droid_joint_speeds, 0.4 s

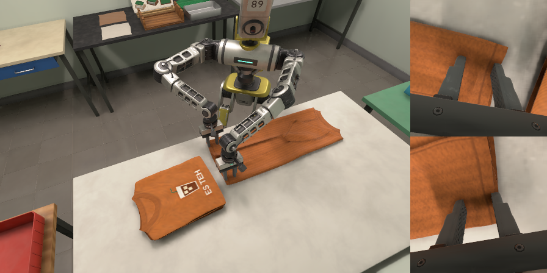R joints 94 29 -110 104 -98 63 -144, 440 -71 18, 14 11 -98, 65 -76 0, 34. L joints 94 -1 -124 45 107 -68 84, 597 61 18, 14 11 -98, 64 -76 0, 34. Torso joints 349. Base. Camera 1086 143 912, -59 -23 -78, -32 95 -4

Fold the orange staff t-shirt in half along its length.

[0.00, 0.00, 0.00, -0.01, 0.02, 0.01, -0.01, 0.74, 0.00, 0.00, 0.01, -0.01, 0.00, -0.01, -0.01, 0.74, 0.000, 0.000, 0.000, 0.000]
